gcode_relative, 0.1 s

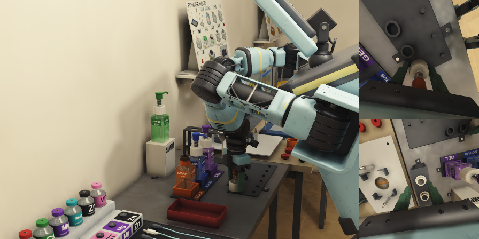R 512 -305 964, -1 0 -100, 1 100 0, 43. L 379 -48 805, 0 0 -100, -73 68 0, 54. Base. Camera -62 1424 1491, 39 -88 -28, -92 -40 -2

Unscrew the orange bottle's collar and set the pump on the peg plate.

T2 G91 G1 X0.0 Y-0.1 Z0.4
